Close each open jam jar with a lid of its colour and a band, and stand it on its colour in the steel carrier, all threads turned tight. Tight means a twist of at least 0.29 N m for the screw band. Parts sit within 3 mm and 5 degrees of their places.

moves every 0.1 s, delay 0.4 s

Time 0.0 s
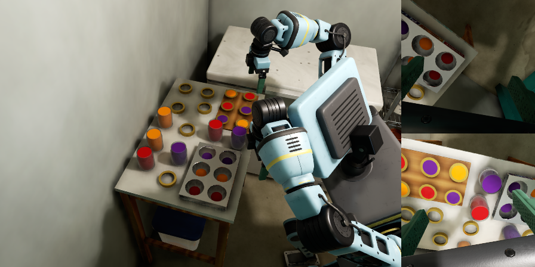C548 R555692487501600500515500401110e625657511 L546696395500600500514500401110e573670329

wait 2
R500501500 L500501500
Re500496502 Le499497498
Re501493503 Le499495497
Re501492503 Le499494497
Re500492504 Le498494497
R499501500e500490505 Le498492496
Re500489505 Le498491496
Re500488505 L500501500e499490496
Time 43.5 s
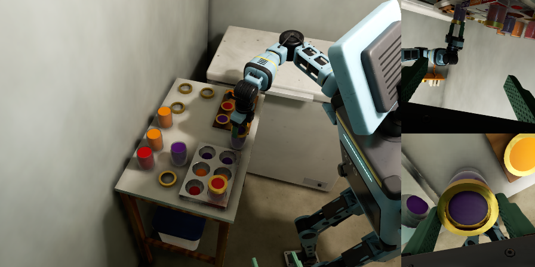C548 R544743471500600500567500574070e593676529 L552716330484520597401500484100e628680248

R500502499499556501500
R499502500499556501500e500499500
R499502500499557501500
R500502500499557501500
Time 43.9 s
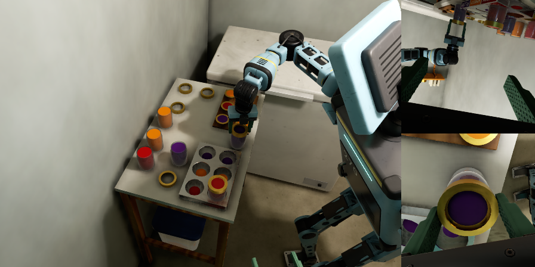C548 R544743471500600500600500498070e593676528 L552716330484520597401500484100e628680248

R500502500500556501500
R500502500500556501500e499497500
R500502500500556501500
R500502500500557501500
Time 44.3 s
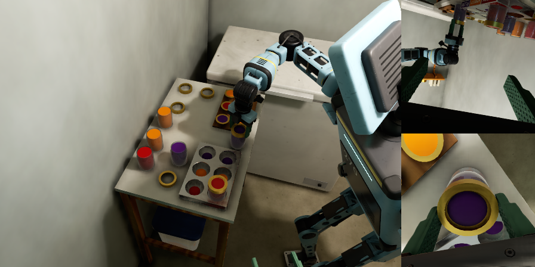C548 R544743471500600500564500423070e593677528 L552716330484520597401500484100e628680248

R500502500499557501500
R500502500499556501500
R500502500500557501500
R500502500500557501500e500498500
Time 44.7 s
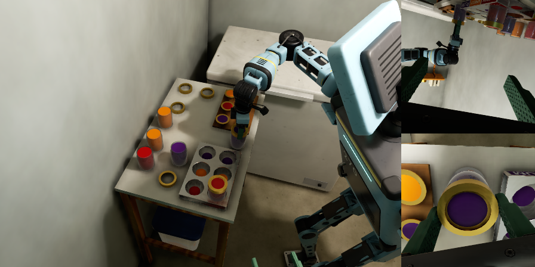C548 R544744471500600500486500401070e593676528 L552717330484520597401500484100e628681248

R500502500499557501500
R500501499499552501500
R500501499500533500500
R500501499500512500500
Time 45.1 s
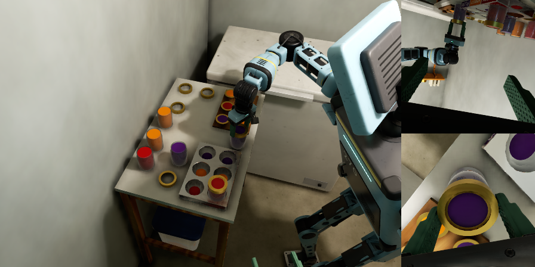C548 R544744471500600500416500446070e593677529 L552716330484520597401500484100e628681248

hold
hold
R500487498500489500500
R500474496500477500500
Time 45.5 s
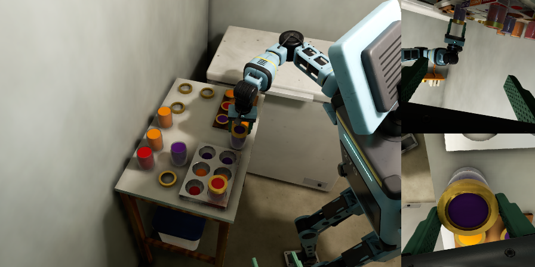C548 R544744471500600500401500513070e593677528 L552717330484520597401500484100e628680248

R499466489500463500500e495487498
R498466482500452500500
R497469476500447500500
R497473471500445500500
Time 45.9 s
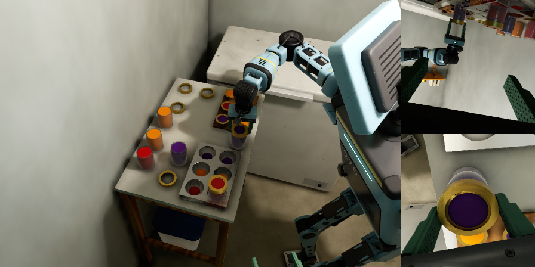C548 R545742471501600500400501509070e593677528 L552717330484520597401500484100e628680248

R498477469501445500500
R498480468501446500500e476487482
R498482466500446499500e476486480
R497483465500445499500e475488477
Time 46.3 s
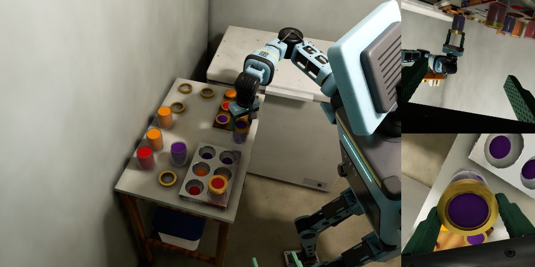C548 R544729464500600500416500446070e589672526 L552716330484520597401500484100e628681248

R497485465500446500500e476491477
R497486464500446500500e476493474 L500500502
R497486464500446500500e477492473 L497500515500499500500
R498487464500446500500e479491472 L492500531
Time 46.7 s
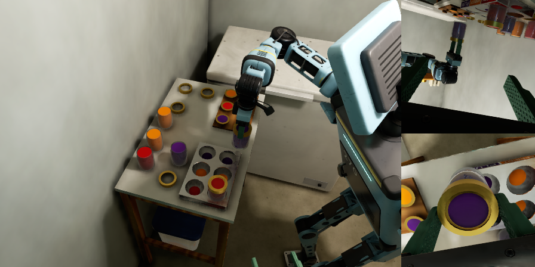C548 R543720450500600500483500401070e578667518 L552716330484520597401500484100e628680248

R497489464500446500500e480494472 L489501545500499500500
R497489464500445500500e480497469 L487501553500498500500
R498490464500445500500e481498467 L487501555500498500500
R498490464500446500500e483497467 L488500556500498500500
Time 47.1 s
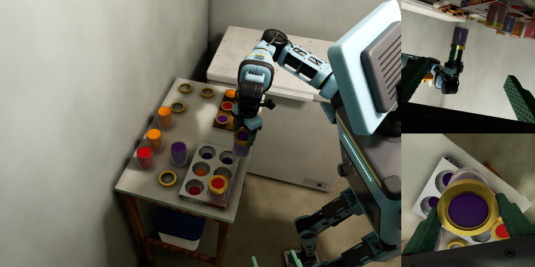C548 R542714435500600500561500421070e568663506 L551716332484520597401500484100e627681249

R497490464500446501500e485497467 L487501556500498500500
R497491464500446501500e486500466 L487501556500498500500
R498491463500446500500e487501464 L487500556
R498492463500446500500e489501464 L488500555
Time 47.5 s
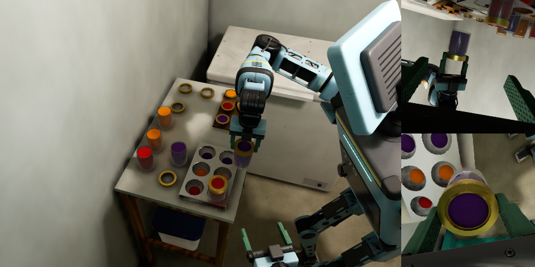C548 R541709419500600500600500492070e559661493 L546717354482520596402500482100e612682254

R498494466500450500500e491501466 L490501547500499500500
R498494471500457500500e494500471 L492500536
R499495483500474501500e497500483 L496499519
Re500497495 L499498506
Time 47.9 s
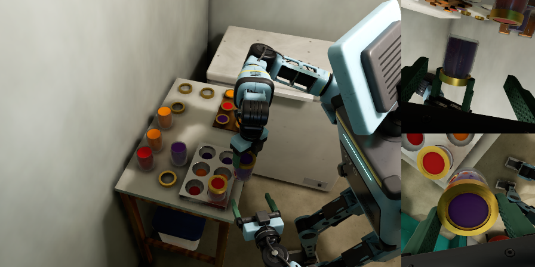C548 R539706403500600500574500567070e553661478 L540717379480520596402500480100e595684266

R501500500500499500500
hold
hold
hold
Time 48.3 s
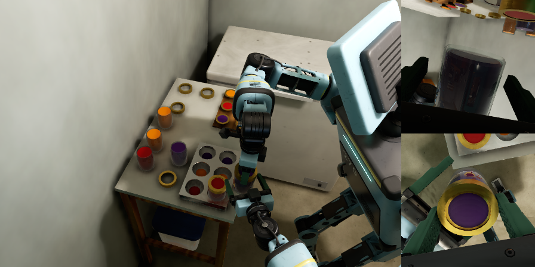C548 R538703391500600500523500597070e550661466 L537717394480520596402500479100e584686277

R500498501500501500500 L500500500500500500464
hold
hold
hold
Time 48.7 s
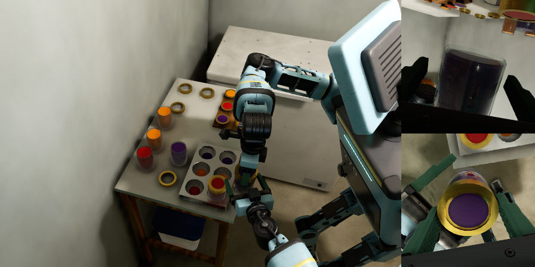C548 R539704391500600500522500598070e550661466 L537717394480520596402500479100e584687277

hold
R500499500500504500500
R500499499500520500500
R500499499500538500500 L500500500500500500495
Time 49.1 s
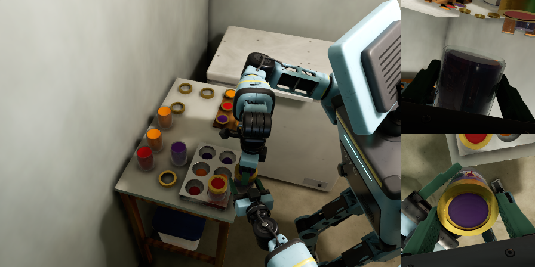C548 R538704391500600500523500597070e550661466 L537717394480520596402500479068e584687277

R500499499500547500500e502492501
R500499500499549500500
R500499500499550500500
R500499500500550500500e502492501
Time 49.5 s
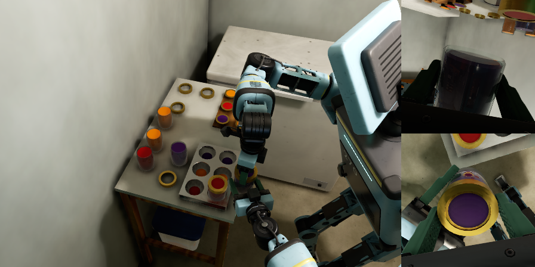C548 R538704391500600500542500591070e550661466 L537717394480520596402500479068e584687277

R500499500500549500500
R500499500500549500500e502491500
R500499500500549500500
R500499500500549500500e503490499
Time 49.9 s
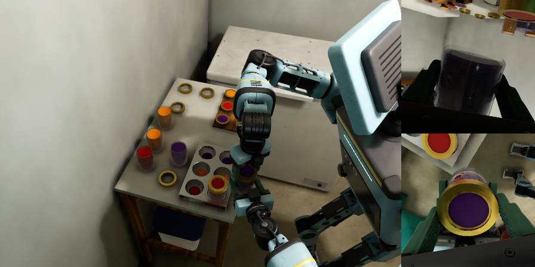C548 R538704391500600500592500539070e551659466 L537717394480520596402500479068e584687277

R500500500500550500500
R500498500500550500500e503491500
R500499501500551500500
R500499500500551501500e504489500
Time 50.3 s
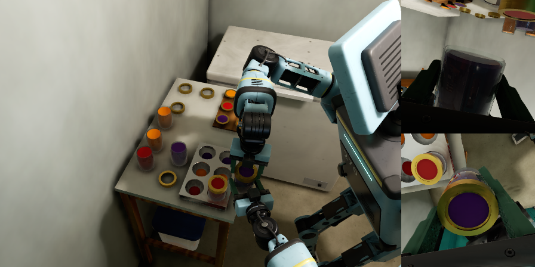C548 R538704391500600500594500467070e552655466 L537717394480519596402500479068e584687277

R499499500500546501500
R500499501500538500500
R499499501500524500500e503492500
hold
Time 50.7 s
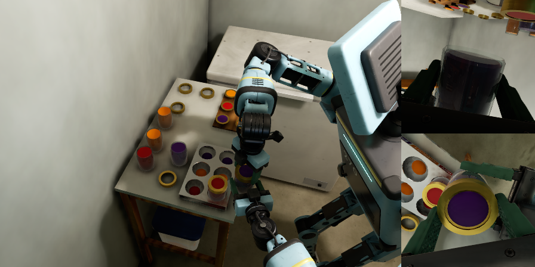C548 R538704391500600500549500413069e553652466 L537717395483519597402500483068e584687277

L499499499500497500506
R501499500500503500500
hold
hold
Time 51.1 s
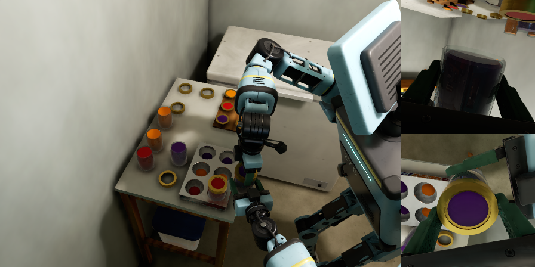C548 R538704391500600500508500400069e554649466 L537717395482520596402500481067e584687277

L499500500
hold
hold
R500499500500503500500 L499500500500498499533
hold
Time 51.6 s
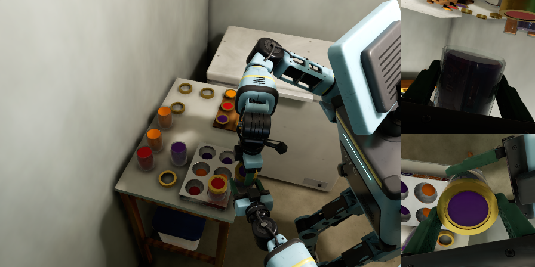C548 R538704391500600500508500400069e554648466 L537717394481520596402499481067e584686277

R500499500500502500500
R500499502 L501500498
R499501512500497500500 L504500484
R497504525500494500500 L507500469
R496510539500492500500 L510499455
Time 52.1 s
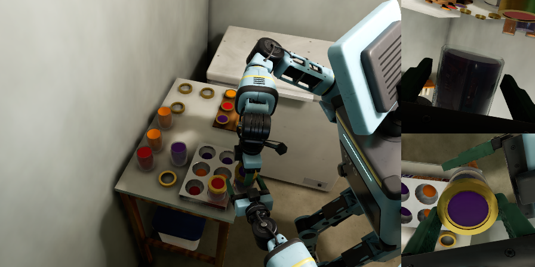C548 R538704391500600500505500400069e554648466 L536717394480520596402500480097e584686277

R495516549500490500500 L512499447
R494519553501490500500e512516547 L513500444500501501500
R493520553501490499500e515516545 L514500444500502500500
R493521553501490499500e518515543 L514500443500502500500
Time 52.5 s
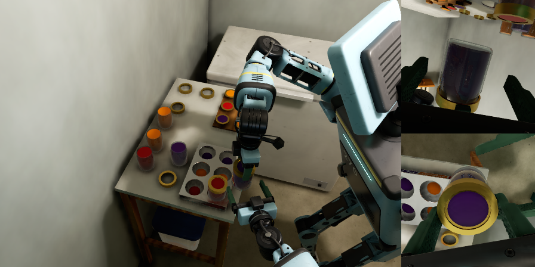C548 R537706398500600500510500401069e555649471 L539717385479520596402500479100e589686272

R494522553500490500500e521516542 L514500442500502500500
R495523551500490500500e522516539 L514500444500503500500
R495522549501491500500 L513500445
R496520536501492500500 L511500454500502500500
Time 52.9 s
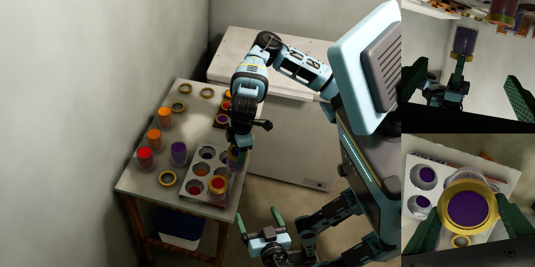C548 R534715421500600500525500403069e559656491 L544717361480520596402500480100e605683258

R498518523501494500500 L508501464
R498509510500497500500 L504500480
hold
L500500500
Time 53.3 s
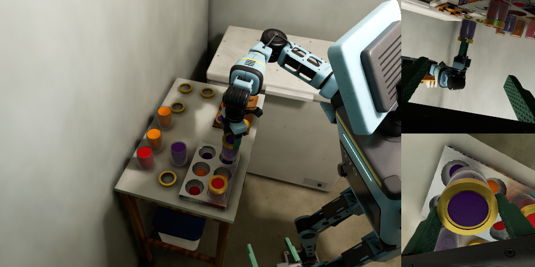C548 R532725443500600500539500408069e569664508 L550717337483520596402500482100e622681250

hold
hold
hold
R501509499
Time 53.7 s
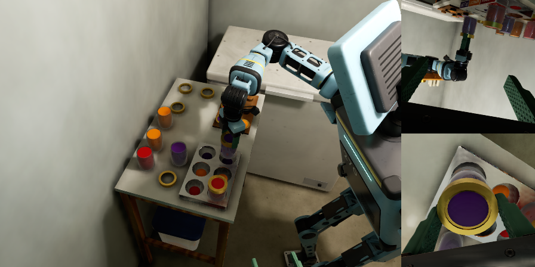C548 R531729447500600500543500410069e571667511 L552717330484520597401500483100e628681248

R501519499
R501525499
R501526500
R500520500
R500512500e498502498
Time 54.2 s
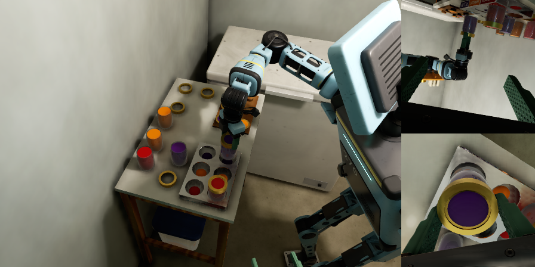C548 R531732446500600500543500410069e571668511 L552717330484520597401500483100e628681248

R500505500
hold
hold
R500501500500501500511
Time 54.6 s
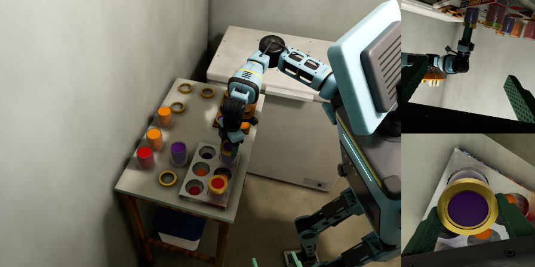C548 R531742446500600500542500409069e570672511 L552717330484520597401500483100e628681248

hold
hold
R501498500
R501486501500499500500
R503475507500497500500
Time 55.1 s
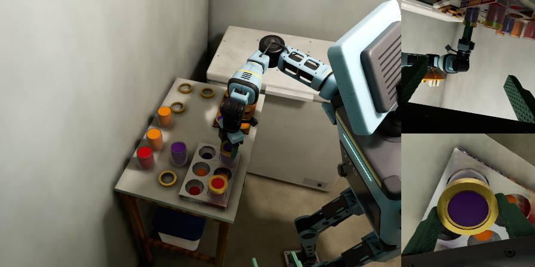C548 R531743446500600500542500409073e570672511 L552717330484520597401500484100e628681248

R510477526500494500500
R518485545500491500500
R522495556500490500500
R523503558501490500500
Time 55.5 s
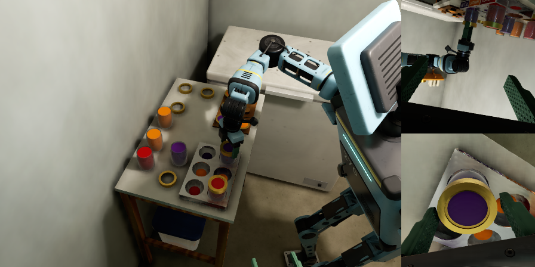C548 R532741447500600500542500409080e570671511 L552717330484520597401500483100e628681248

R524510557501490499500
R522515554501490499500
R521522552501490499500
R519527546501490500500
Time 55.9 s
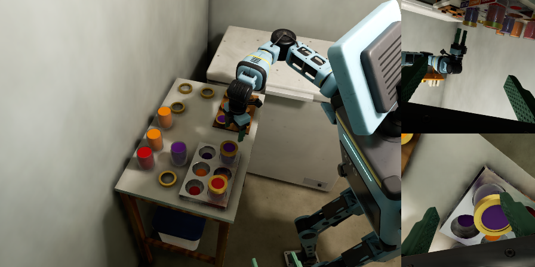C548 R538734463499600499553500415080e585672523 L552717330484520597401500483100e628681248

R513529531500491500500
R506527516500494500500
R501517505501497500500
hold
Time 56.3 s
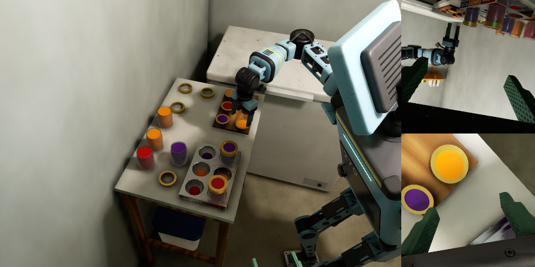C548 R548741487500600500565500424080e607679534 L552717330484520597401500483100e628681248

hold
hold
hold
hold
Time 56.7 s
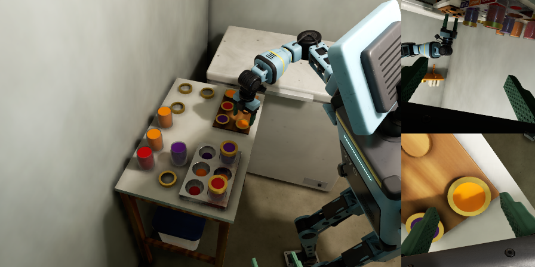C548 R551751496500600500572500431080e615681536 L552717330484520597401500483100e628681248

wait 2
R500503499
R500508499
R500515500
R501519500
R501513500
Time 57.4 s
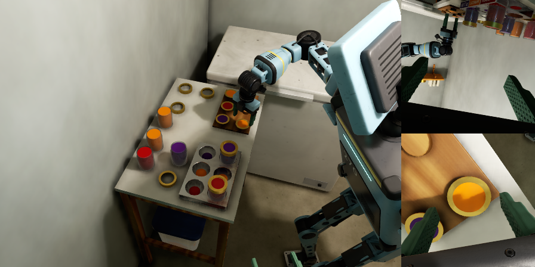C548 R551751496500600500572500431080e614681536 L552717330484520597401500483100e628681248

hold
hold
hold
R500500500500501500481
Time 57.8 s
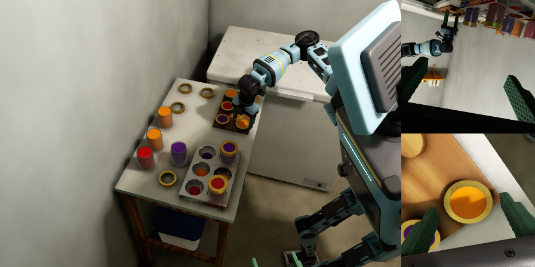C548 R551757495500600500572500431080e613681535 L552717330484520597401500483100e628681248

hold
hold
hold
hold
R500498500
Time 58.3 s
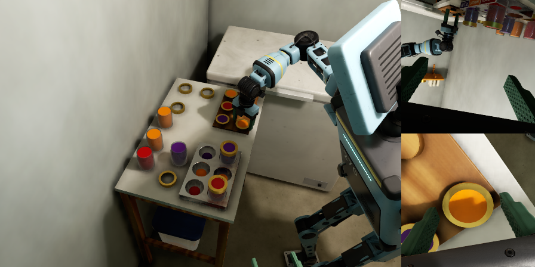C548 R551758495500600500572500430080e613681535 L552717330484520597401500483100e628681248

R500486500
R500476500500499500500
R500482500
R500493500
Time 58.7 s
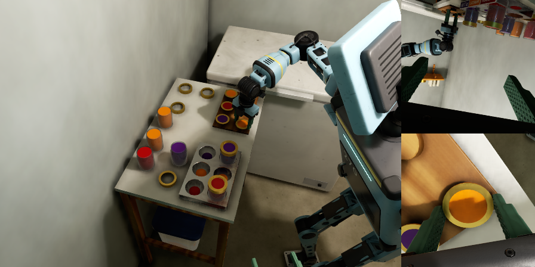C548 R551758495500600500571500430063e613681535 L552717330484520597401500483100e628681248

hold
hold
hold
B501497501
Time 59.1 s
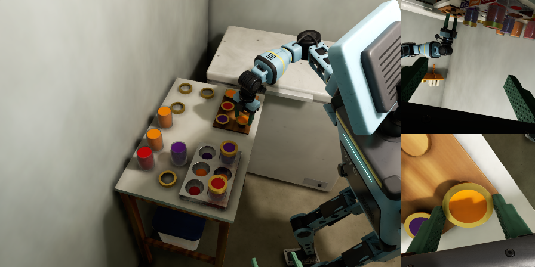C548 R551751495500600500572500431063e614681536 L552717330484520597401500483100e628681248

B503492502
B506486504
B508480506
B510475508
B512471509
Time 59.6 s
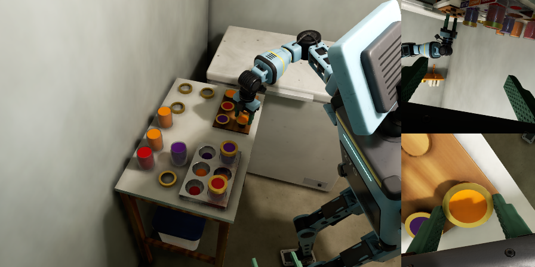C548 R551751495500600500572501431063e614681536 L552717330484520597401500483100e628681249

B513468510
B513466510
B514465510
B514465510
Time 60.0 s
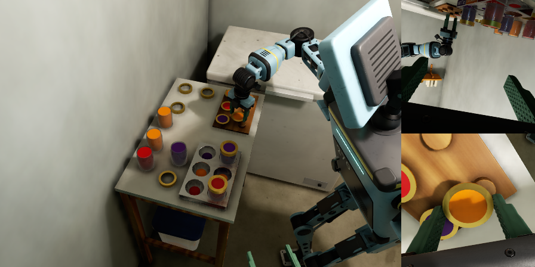C548 R545751501500600500573501432063e607681543 L549717336482520596402500482100e626681256

B514466510
B513468510
B512471509
B510474508
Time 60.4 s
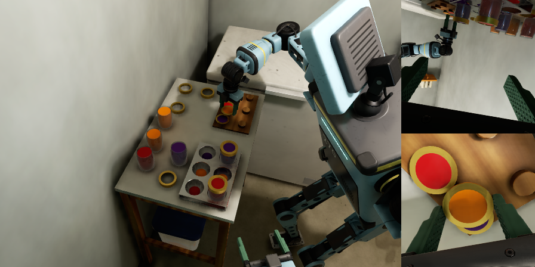C548 R534751512500600500575500434063e595681555 L543717346479520596402500479100e622681269

B509478507
B507484505
B504490503
B502495501
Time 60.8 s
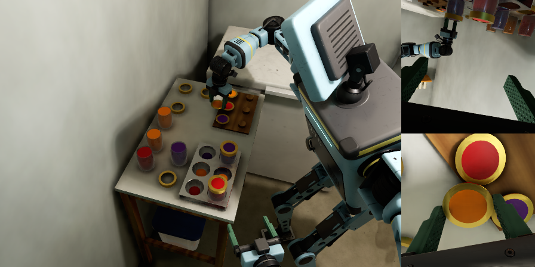C548 R522751521500600500577500437063e582681566 L536717356476520595403500476100e618681281

hold
hold
hold
hold
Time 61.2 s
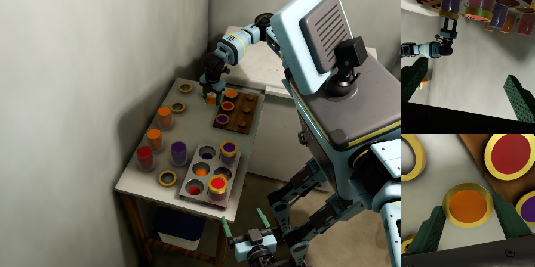C548 R516751526500600500578500438063e575681572 L532717362475520595403500474100e616681287

hold
R494490494500498500500
R486480486500497500500
R474476475500495500500
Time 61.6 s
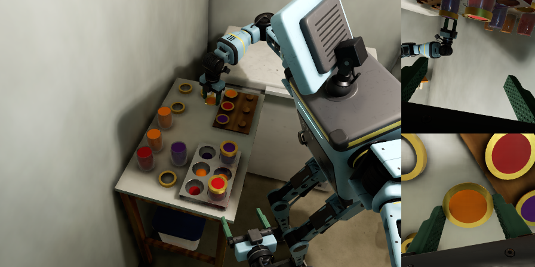C548 R516751526500600500578500438063e575681572 L532717362475520595403500474100e616681288

R465478466500493500500
R460481461500493500500
R458484459500493500500
R458486458500493500500e451489465
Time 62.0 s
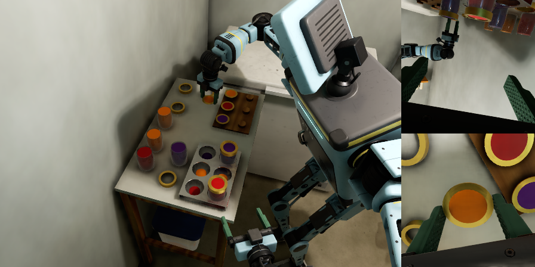C548 R512745522500600500580501440063e572680571 L533717362475520595403500474100e616681288

R458487459500493500500e455489462
R458488459500493500500e460492460
R458490458500492500500e462492455
R458493459500493500500
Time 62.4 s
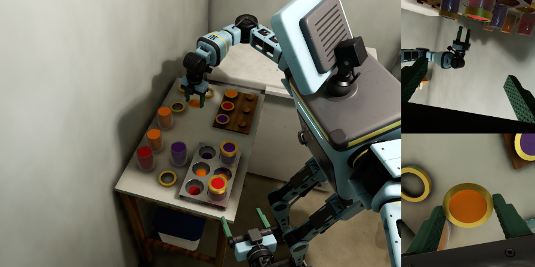C548 R494737505500600500586500450063e551677561 L532717362475520595403500474100e616681288

R458494459500493501500
R458496459500493501500
R460498461500493500500
R469505470500494500500
